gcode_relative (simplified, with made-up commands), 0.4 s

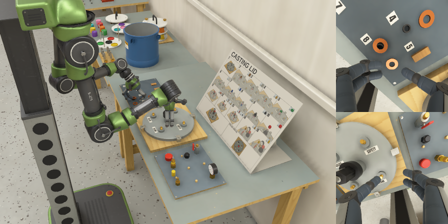R 463 -114 962, 0 1 -100, -29 -96 -1, 48, tips 0 -33 145, 12 32 146, -12 31 146. L 394 261 850, 4 -3 -100, 76 -65 5, 35, tips 0 27 129, 12 -26 130, -12 -26 131. Base. Camera -10 -1317 1987, 29 74 -60, 93 -36 1

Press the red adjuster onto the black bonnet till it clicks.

T1 G91 G1 X-24.6 Y-67.3 Z-37.7 A0.3 B-0.4 C-14.9 S48.0
T2 G91 G1 X0.0 Y0.0 Z0.0 A0.0 B0.0 C0.0 S35.7
